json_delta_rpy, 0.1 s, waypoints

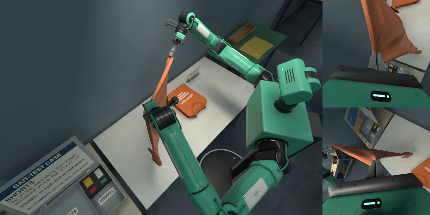R 661 -213 1573, 27 64 -72, 32 -76 -56, 3. L 661 209 1582, 48 -51 -71, -57 44 -70, 4. Base. Camera 465 604 2240, 18 -54 -82, -96 -27 -4

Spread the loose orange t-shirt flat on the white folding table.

{"right": {"position": {"x": 0.1, "y": -2.9, "z": -0.3}, "rotation": {"roll": -0.2, "pitch": -0.3, "yaw": -0.1}, "grip": 0.05}, "left": {"position": {"x": -0.1, "y": -1.3, "z": 0.6}, "rotation": {"roll": 0.1, "pitch": -0.2, "yaw": 0.1}, "grip": 0.00}, "base": {"forward": 0.0, "left": -0.2, "turn_left": 0.0}}
